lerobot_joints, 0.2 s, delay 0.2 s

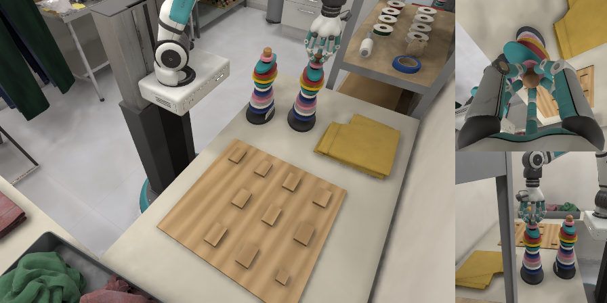R joints -37 17 96 0 68 116, 482 322 315, 0 0 -100, 20 -98 0, 35, tips 0 -26 147, 23 -10 146, 17 19 146, -13 22 147, -25 -5 147. Torso joints 690. Base. Camera 719 -626 842, -37 54 -76, 83 56 0
{"j1.pos": -37.2, "j2.pos": 16.6, "j3.pos": 95.5, "j4.pos": 0.1, "j5.pos": 67.6, "j6.pos": 115.7, "grip.pos": 22, "thumb_x.pos": 0.0, "thumb_y.pos": -26.4, "thumb_z.pos": 147.0, "index_x.pos": 23.4, "index_y.pos": -10.3, "index_z.pos": 146.1, "middle_x.pos": 17.1, "middle_y.pos": 18.7, "middle_z.pos": 146.4, "ring_x.pos": -12.9, "ring_y.pos": 21.9, "ring_z.pos": 146.6, "little_x.pos": -24.8, "little_y.pos": -4.6, "little_z.pos": 146.8, "t1.pos": 690.2, "forward.pos": 0.0, "left.pos": 0.0, "turn_left.pos": 0.0}

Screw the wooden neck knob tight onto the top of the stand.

{"j1.pos": -37.2, "j2.pos": 16.6, "j3.pos": 95.5, "j4.pos": 0.1, "j5.pos": 67.6, "j6.pos": 115.7, "grip.pos": 29, "thumb_x.pos": 0.0, "thumb_y.pos": -31.5, "thumb_z.pos": 146.9, "index_x.pos": 29.6, "index_y.pos": -10.6, "index_z.pos": 146.2, "middle_x.pos": 19.0, "middle_y.pos": 24.7, "middle_z.pos": 146.5, "ring_x.pos": -17.7, "ring_y.pos": 25.6, "ring_z.pos": 146.8, "little_x.pos": -30.1, "little_y.pos": -8.8, "little_z.pos": 146.9, "t1.pos": 690.2, "forward.pos": 0.1, "left.pos": -0.1, "turn_left.pos": 0.0}
